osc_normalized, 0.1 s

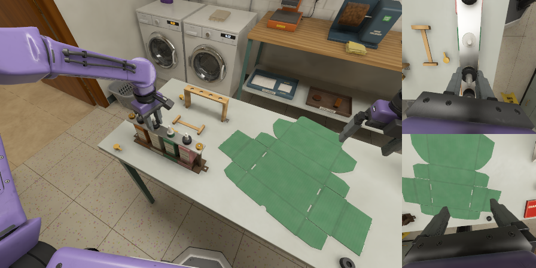R 466 -400 256, 0 0 -100, -31 -95 0, 94. L 537 241 163, 0 0 -100, -85 52 0, 32. Base. Camera 125 10 649, 62 8 -78, 13 -99 0

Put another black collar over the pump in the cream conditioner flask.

[0.000, 0.000, 0.000, 0.000, 0.000, 0.000, -1.00, 0.003, -0.005, 0.005, -0.004, -0.010, -0.344, 1.00, 0.000, 0.000, 0.000]
